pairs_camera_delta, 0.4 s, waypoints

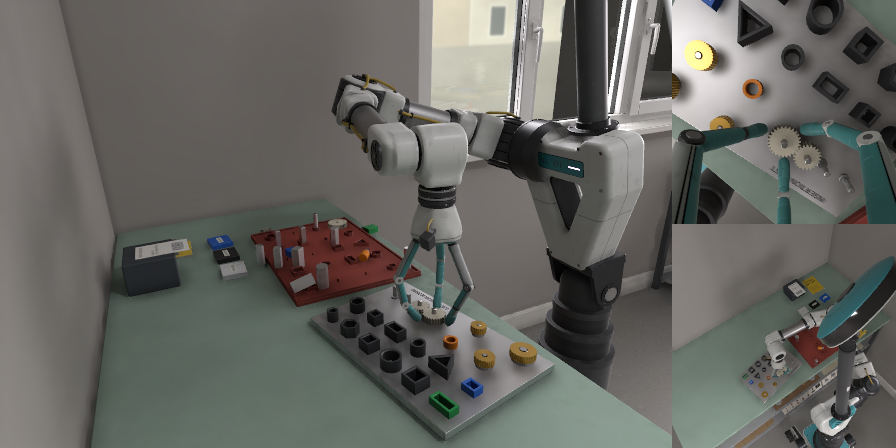R 173 157 795, 6 94 34, -63 -23 74, 47, tips 0 -30 199, 26 15 199, -26 15 199. Base. Camera 1301, -5 -94 -34

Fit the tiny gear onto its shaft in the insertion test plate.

position x=-27 y=-52 z=+15 rotation rx=-0.8 ry=+6.3 rz=+1.5 grip=-7 thumb thumb_x=+0 thumb_y=+2 thumb_z=+1 index index_x=-3 index_y=-2 index_z=+0 middle middle_x=+3 middle_y=-2 middle_z=+0 | base forward=+0 left=+0 turn_left=+0.0
